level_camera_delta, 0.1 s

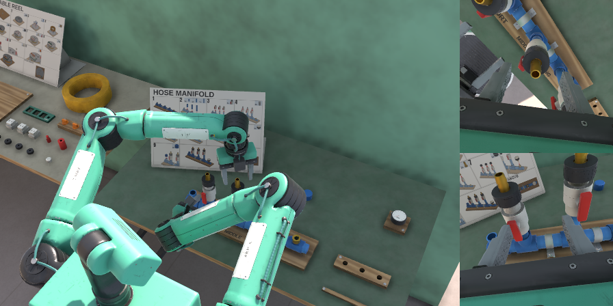R -127 1277 1037, 46 34 82, 88 -1 -48, 68. L -31 1192 1063, -1 100 0, 97 1 23, 66. Base. Camera 1443, -3 71 70, 100 5 0

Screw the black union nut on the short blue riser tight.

R473509517500500500500 L494487503501448501500 B500500500
